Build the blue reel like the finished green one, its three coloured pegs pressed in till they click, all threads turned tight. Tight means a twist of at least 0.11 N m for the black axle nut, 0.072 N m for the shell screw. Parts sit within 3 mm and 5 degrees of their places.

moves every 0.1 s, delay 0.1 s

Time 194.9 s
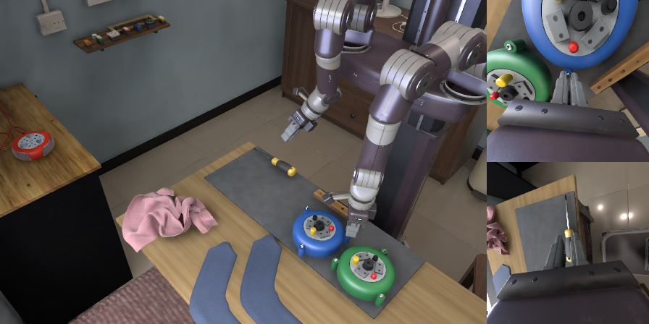C542 R541716523451587509566530569016e562598503 L584733435500600500522500598008e592606440

L501501501
L501499501
hold
hold
hold
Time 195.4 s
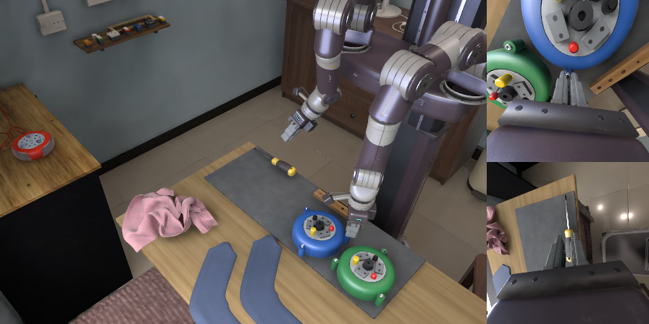C542 R541716523451587509566530569016e562598503 L584733435500600500522500598008e592606440

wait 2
L501499500500500500510
L501499500500500500508
hold
L500499501
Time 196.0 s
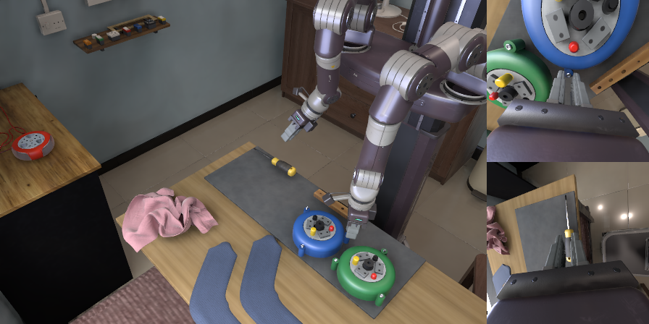C542 R541716523451587509566530569016e562598503 L584733435500600500522500598016e592606440

R499502500502501499538 L500496501
R495509497507502496500 L501489501
R491516494513504493500 L503479501501501501500
R488522491517505491500 L506470502502504502500
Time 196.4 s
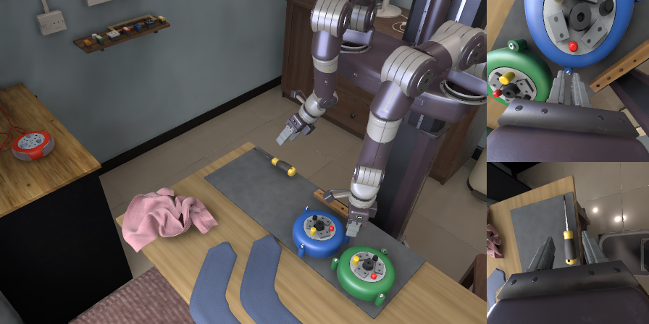C542 R538720522457588521570518569054e558601500 L584728435499600501522499597016e593602440

R490521492515504491500 L511469504504507504500
R495515495508502494500 L517475506506510506500
R499508498503501498500 L521481508507512507500
R500506499 L521483508507512508500
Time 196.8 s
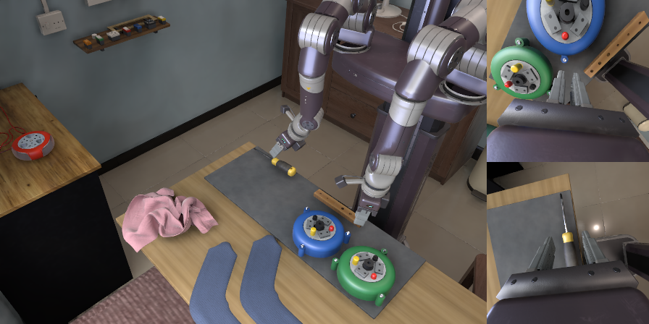C542 R535727519466587536574501568054e553608494 L590717436491599509536495593016e608592443

R499505499501500500500 L525484509508515510500
L535484511510521515500
R500500500 L542485513510523518500
L543486513508520518500
